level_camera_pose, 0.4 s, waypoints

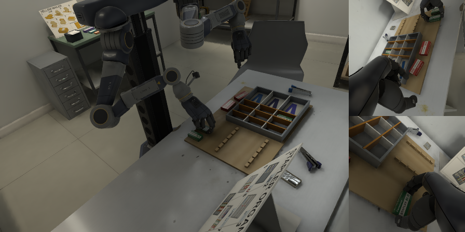R 17 622 710, 0 100 0, 72 0 -69, 52, tips 15 12 124, 24 79 125, 6 78 125, -10 40 65, -21 39 59. L 214 515 1003, 0 100 0, -2 0 100, 24, tips 15 -20 124, 15 -75 126, 6 -43 75, -10 -40 66, -21 -39 60. Base. Camera 1397, -10 61 79, 99 16 0
R504655427500600500572500431052t500500500i500500500m500500500r500500500l500500500 L553629501500600500498500600024t500500500i500500500m500500500r500500500l500500500 B500500500

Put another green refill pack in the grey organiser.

R505649427500600500572500431036t500512499i499493500m500493499r500500496l501500496 Li499500499m500501500
